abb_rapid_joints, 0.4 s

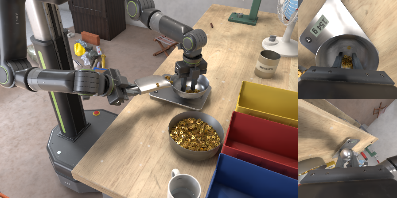R joints -1 21 104 71 -78 -31, 443 -185 103, 27 77 -57, -66 58 48, 17. L joints 45 -17 43 -8 -88 -25, 590 -5 37, 0 0 -100, 73 68 0, 30. Torso joints 810. Camera 796 -787 644, -34 69 -64, 90 44 0
T_ROB_R: MoveAbsJ [-0.9,21.1,103.6,71.4,-77.6,-30.7], vmax, fine, tool0;
T_ROB_R: g_MoveTo 17.4;
T_ROB_L: MoveAbsJ [45.4,-16.7,43.4,-8.0,-87.5,-25.0], vmax, fine, tool0;
T_ROB_L: g_MoveTo 30.0;
Set_torso [809.5];

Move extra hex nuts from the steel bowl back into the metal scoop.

T_ROB_R: MoveAbsJ [-0.9,21.1,103.7,71.6,-77.5,-30.8], vmax, fine, tool0;
T_ROB_R: g_MoveTo 0.1;
T_ROB_L: MoveAbsJ [48.3,-16.6,38.3,-6.8,-85.1,-23.8], vmax, fine, tool0;
